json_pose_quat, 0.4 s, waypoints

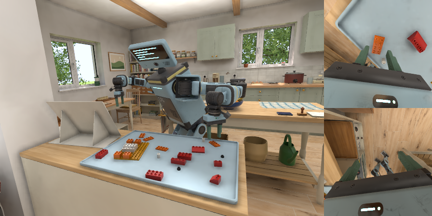R 408 -321 144, -1 0 -100, -57 -82 1, 110. L 97 565 56, -1 0 -100, 98 -17 -1, 50. Base. Camera 712 1222 407, -42 -89 -21, -90 44 -5
{"right": {"position": [0.408, -0.321, 0.144], "rotation": [0.003, 0.954, -0.301, -0.004], "gripper": 0.110}, "left": {"position": [0.097, 0.565, 0.056], "rotation": [0.002, -0.766, -0.642, 0.003], "gripper": 0.050}, "base": [0.000, 0.000, 0.000]}

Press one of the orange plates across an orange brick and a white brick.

{"left": {"position": [0.097, 0.565, 0.047], "rotation": [0.001, -0.766, -0.642, 0.001]}}
